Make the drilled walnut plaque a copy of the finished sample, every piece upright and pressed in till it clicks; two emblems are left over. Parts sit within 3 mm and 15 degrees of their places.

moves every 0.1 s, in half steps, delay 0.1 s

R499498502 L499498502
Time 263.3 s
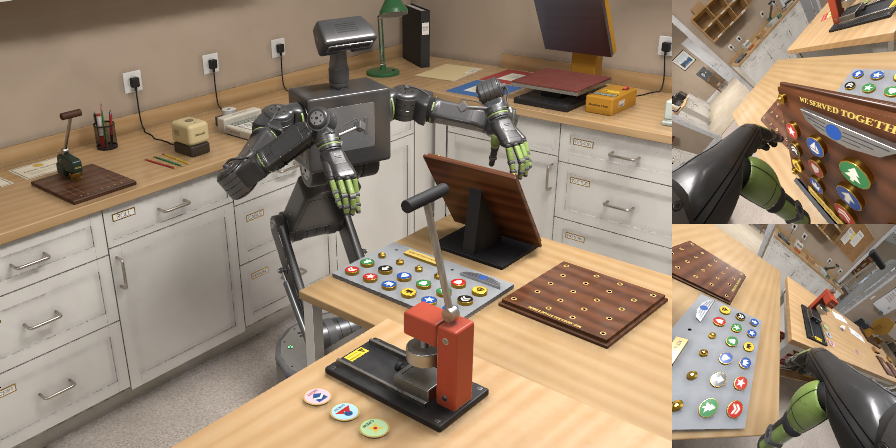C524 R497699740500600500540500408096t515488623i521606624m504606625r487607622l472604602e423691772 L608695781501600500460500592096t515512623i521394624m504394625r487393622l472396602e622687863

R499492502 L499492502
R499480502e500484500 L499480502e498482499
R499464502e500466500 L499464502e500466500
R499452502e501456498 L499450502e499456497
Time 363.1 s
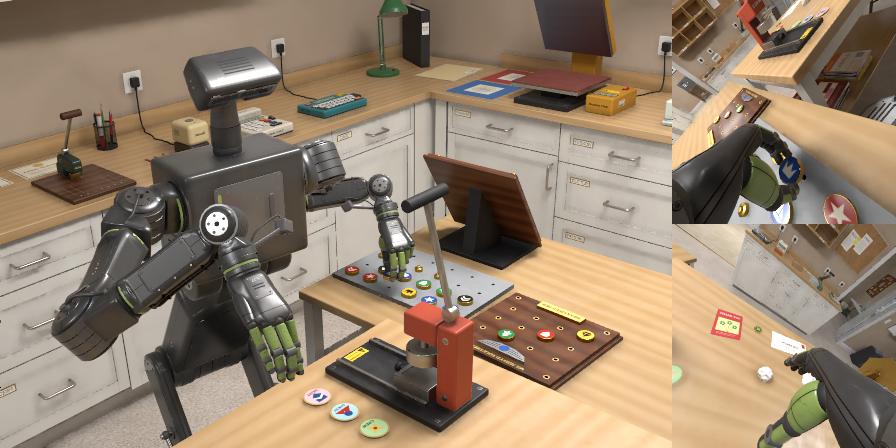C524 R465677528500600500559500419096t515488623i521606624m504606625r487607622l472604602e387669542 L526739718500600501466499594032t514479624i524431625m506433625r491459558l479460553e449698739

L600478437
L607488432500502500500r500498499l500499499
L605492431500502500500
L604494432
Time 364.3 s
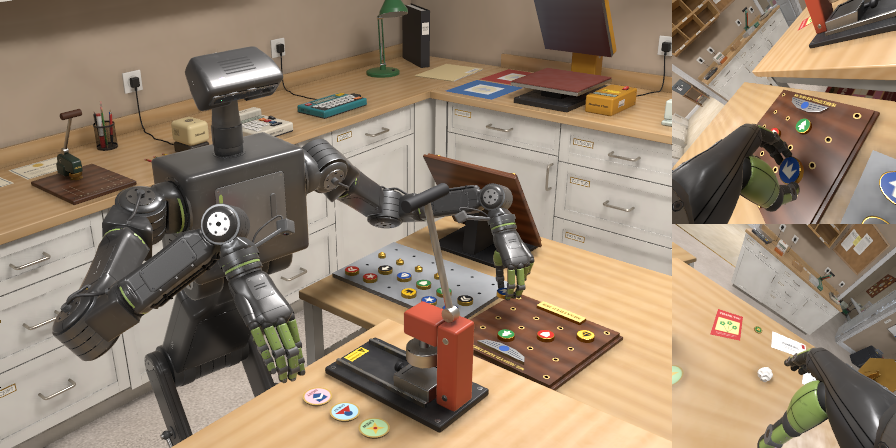C524 R466677527499600500559500419096t515488623i521606624m504606625r487607622l472604602e387669542 L594734676499600501470498595032t515479624i524431625m506433625r490457556l478459551e525700732

L591498439
L577498449497502496500
L559498460
L535502474
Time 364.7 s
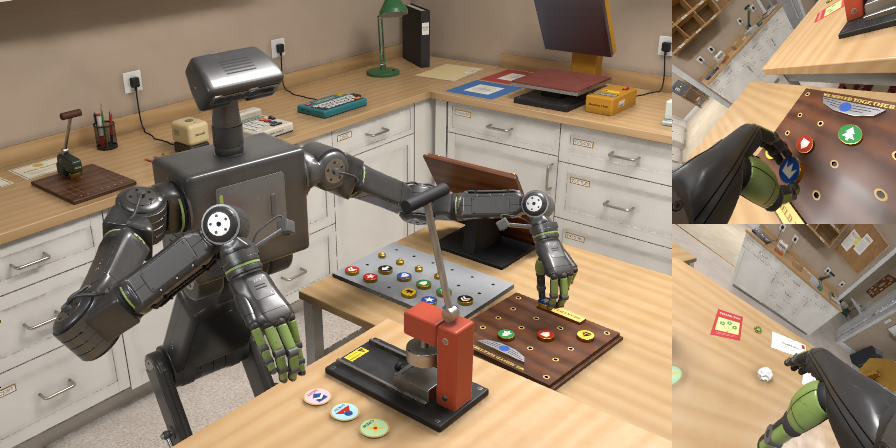C524 R466677527499600500559500419096t515488623i521606624m504606625r487607622l472604602e387669542 L614734663498600501471499596032t515479624i524431625m506433625r490457556l478459551e543692717

L518504485
L506502494
L499498497
hold
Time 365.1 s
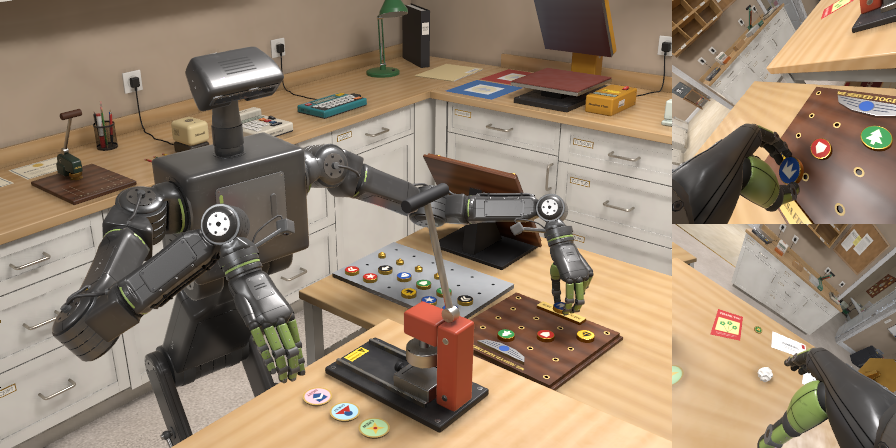C524 R466677527499600500559500419096t515488623i521606624m504606625r487607622l472604602e387669542 L620735659499600501471499596032t515479624i524431625m506433625r490457556l478459551e547691710

hold
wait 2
L495496502
hold
hold
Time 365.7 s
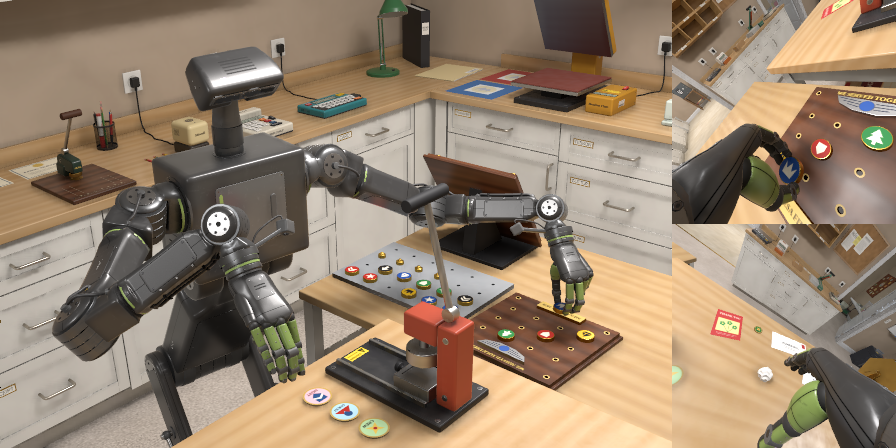C524 R466677527499600500559500419096t515488623i521606624m504606625r487607622l472604602e387669542 L620735659500600500471499596032t515479624i524431625m506433625r490457556l478459551e547691710

hold
hold
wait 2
L497514501500498500500
L498530503500496500500
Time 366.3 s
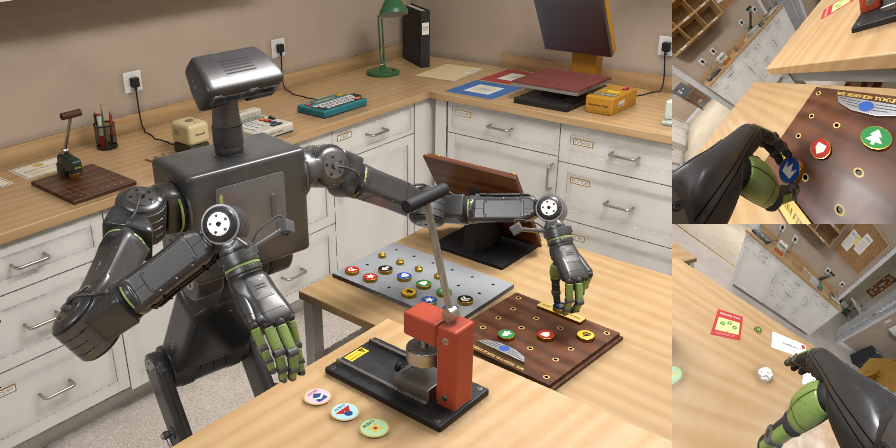C524 R466677527499600500559500419096t515488623i521606624m504606625r487607622l472604602e387669542 L620735659500600500471500596032t515479624i524431625m506433625r490457556l478459551e547691710

L498536503500496500500
L499532502
L497528501501498498500
L497520501
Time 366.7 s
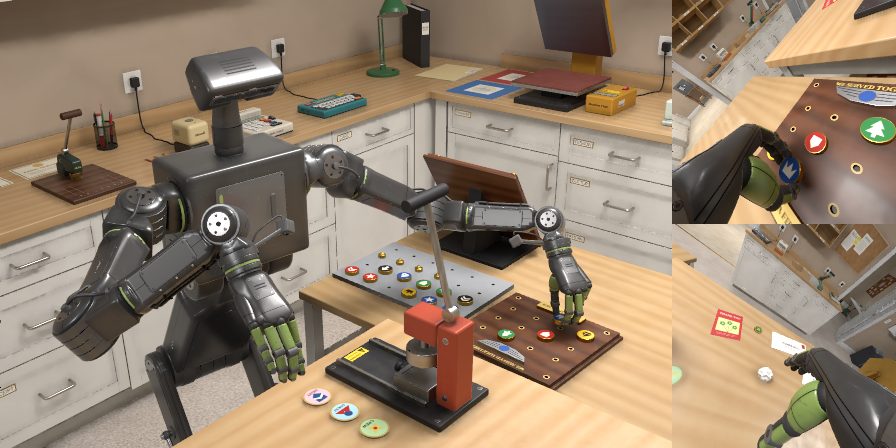C524 R466677527499600500559500419096t515488623i521606624m504606625r487607622l472604602e387669542 L620743659499600500469499595032t515479624i524431625m506433625r490457556l478459551e546694709

L497512501
L497508501
hold
hold
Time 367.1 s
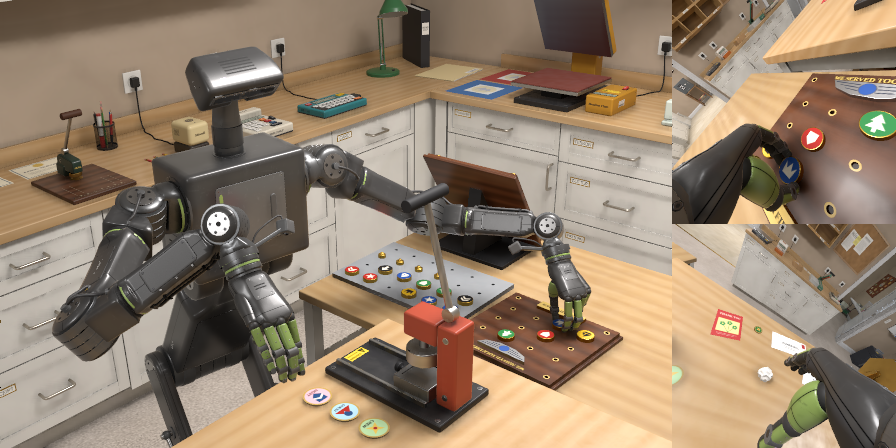C524 R466677527499600500559500419096t515488623i521606624m504606625r487607622l472604602e387669542 L620746659500600501469499595032t515479624i524431625m506433625r490457556l478459551e545695708

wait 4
L497494501
hold
L497496501
hold
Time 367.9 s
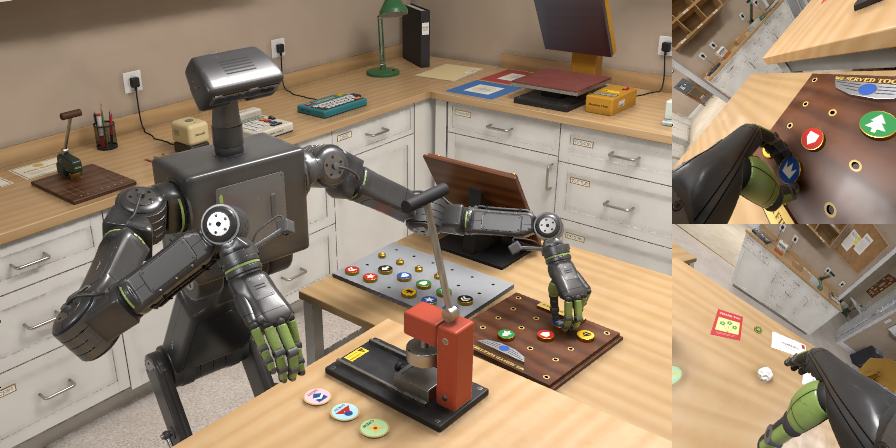C524 R466677527499600500559500419096t515488623i521606624m504606625r487607622l472604602e387669542 L620746659500600501469499595032t515479624i524431625m506433625r490457556l478459551e545695708

Lt501488498i499506499m500505499
Lt500496500i500502500m500502500
Lt500501500i500499500m500499500
Lt500503500i500497500m500497500
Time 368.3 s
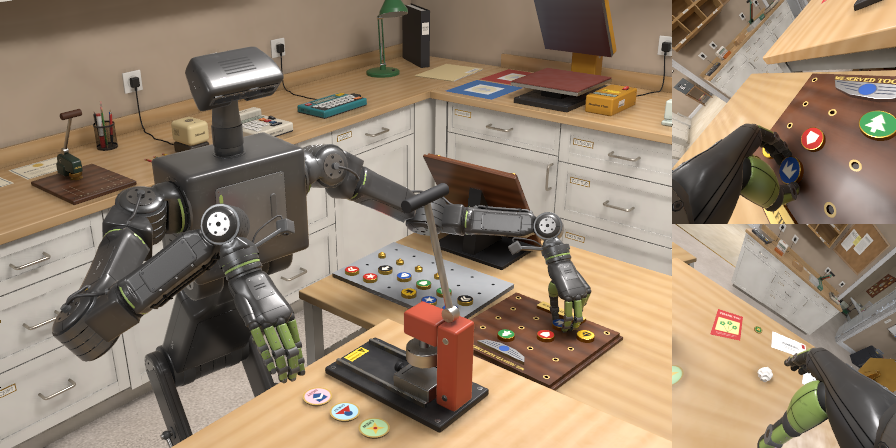C524 R466677527499600500559500419096t515488623i521606624m504606625r487607622l472604602e387669542 L620746659500600501469499595033t515479625i524430626m506432625r490457556l478459551e545695708

Lt500505500i500495500m500495500
Lt500506500i500493500m500491500r500502504l500500503
Lt500502500m500493500l500501503
Li499498500r500502507l501502506
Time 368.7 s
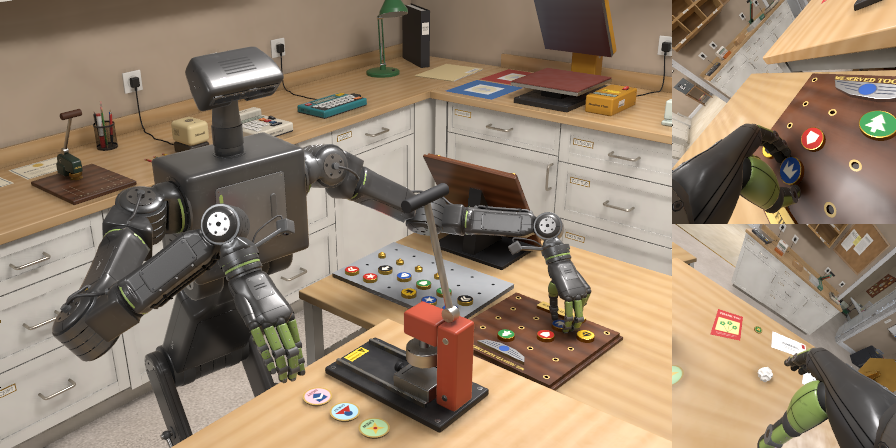C524 R466677527499600500559500419096t515488623i521606624m504606625r487607622l472604602e387669542 L620746659500600501469499595043t515484625i524425626m506427625r490457557l478459551e545695708

L497496501r500500504l500501504
L497488501r500500504l500500503
L497480501l500500502
L495480504r500500502
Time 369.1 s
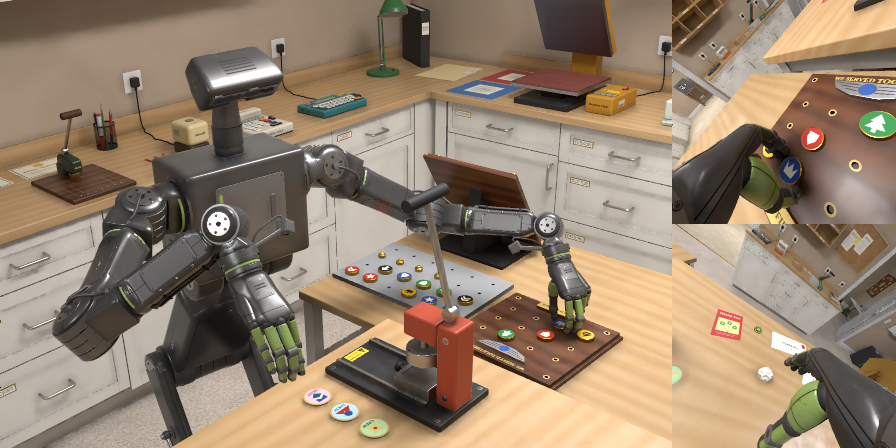C524 R466677527499600500559500419096t515488623i521606624m504606625r487607622l472604602e387669542 L620745659500600501469499595047t515484625i523423626m506422625r490459563l478460557e545695709

L491484511502500501500
L487488523503500502500r500501501l501500501
L485494531503500502500r500501501
L486500529503500502500
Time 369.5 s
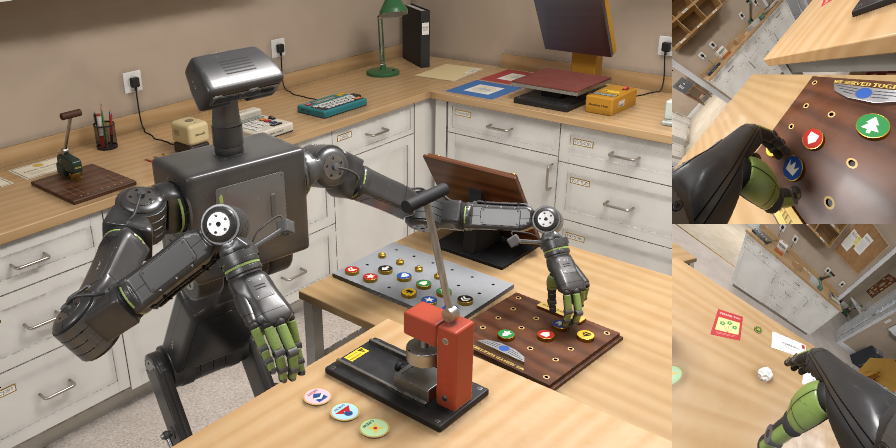C524 R466677527499600500559500419096t515488623i521606624m504606625r487607622l472604602e387669542 L619742662499600502469498595047t515484625i523423626m506422625r490459565l478460559e545694712

L490504522
L494506510
L496510503
L496512500
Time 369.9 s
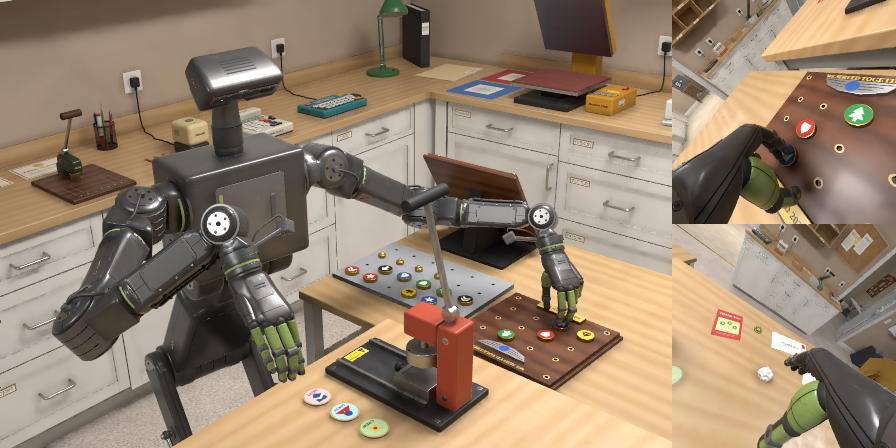C524 R466677527499600500559500419096t515488623i521606624m504606625r487607622l472604602e387669542 L617744667499600503469496595047t515484625i523423626m506422625r490460566l479460559e543694715

L496514500
L496518503
L496520503i501498500
hold
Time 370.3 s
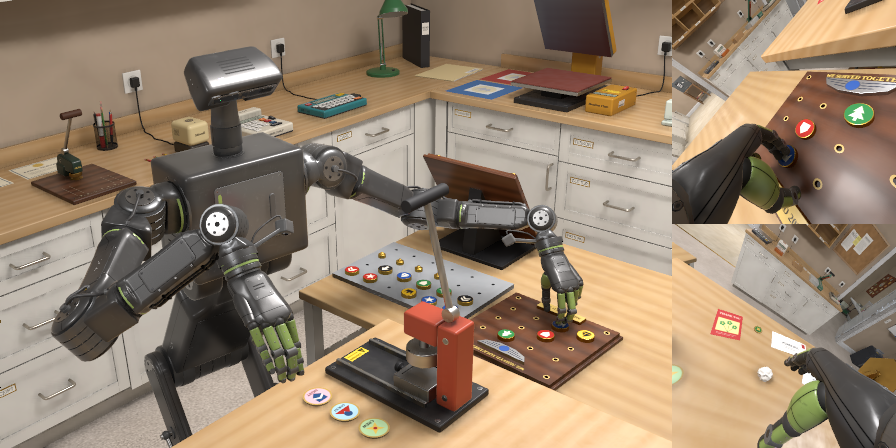C524 R465677527500600500559500419096t515488623i521606624m504606625r487607622l472604602e387669542 L617744666499600502469497595045t515484625i523424625m506423625r490460566l479460559e543695714

Lm500498501
hold
Li500497501
L496516503t500502500i500494501m500495502
L496504503i500493501m500494502
L496488503
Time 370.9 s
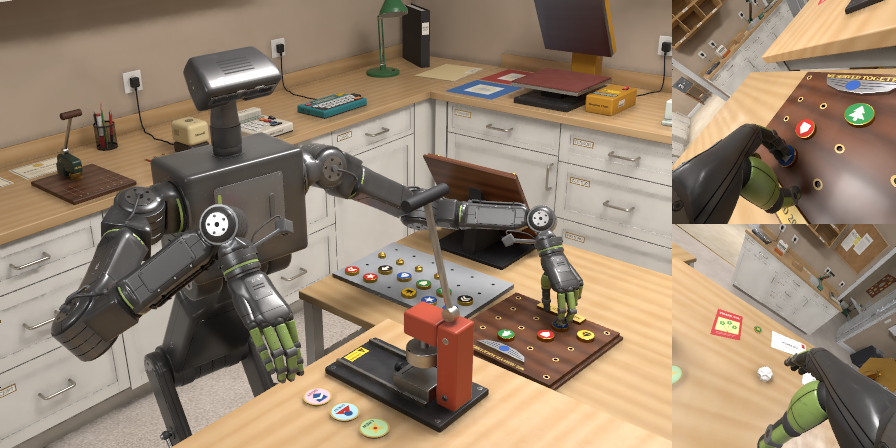C524 R465677527500600500559500419096t515488623i521606624m504606625r487607622l472604602e387669542 L617744666500600502469498595045t515484625i524424625m506424625r490460566l479460559e543695714

L494472503i500494500m500494501
L486456508i500501500m500498500
L461454524i500503500m500502499
L434462544
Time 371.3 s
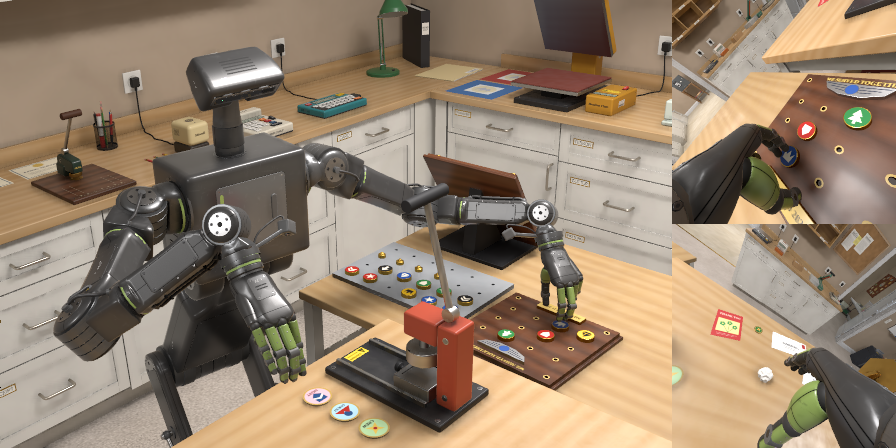C524 R466677527499600500559500419096t515488623i521606624m504606625r487607622l472604602e387669542 L616740667498600503469496595054t515486625i524417626m506417626r490460566l479460559e543693717

L412476559
L400484568497498501500
L395490574
L394496576500498500500
